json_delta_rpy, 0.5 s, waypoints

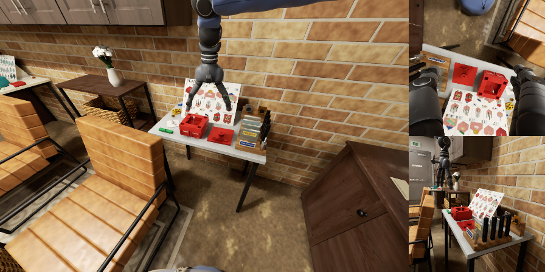R 693 49 284, 0 0 -100, 0 100 0, 152, tips 0 -92 177, 15 90 178, -15 90 178. Base. Head 6 40. Camera 139 6 579, 76 8 -65, 11 -99 0

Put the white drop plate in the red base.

{"arm": {"position": {"x": -1.0, "y": 1.0, "z": 0.2}, "rotation": {"roll": -0.1, "pitch": 0.0, "yaw": 0.0}}, "base": {"forward": 100.1, "left": -26.0, "turn_left": 7.8}}
